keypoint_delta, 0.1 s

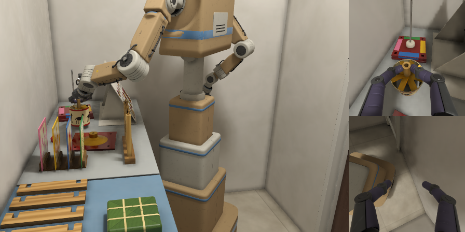R 148 603 1877, -35 92 19, 21 -12 97, 69, tips 0 -43 146, 0 42 147. L -448 424 1437, -41 55 73, 87 0 49, 11, tips 0 13 146, 0 -14 146. Base. Camera 1341, 1 32 95, 100 -2 0

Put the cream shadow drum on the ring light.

R500500500499500495501499504t500500500i500500500 L497453505492500495511500506t500485493i500523489
